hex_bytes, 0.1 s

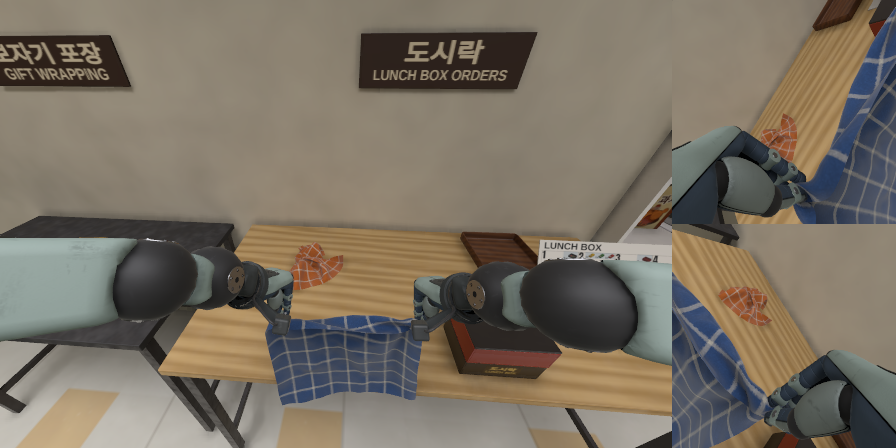R 154 380 267, -1 100 0, -13 0 99, 0, tips 9 34 105, 18 41 105, 4 42 106, -11 38 102. L -98 380 282, 0 100 0, -33 0 -95, 0, tips 11 -31 105, 19 -40 105, 3 -40 106, -11 -39 102. Base. Camera 695, 0 55 83, 100 0 0

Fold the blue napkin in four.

7F77D479A800800800FFF7FF80D8007FF7F27FF8008008008008008007FB8317997F48137E9FFF800800800800800800800800800800800800800800800
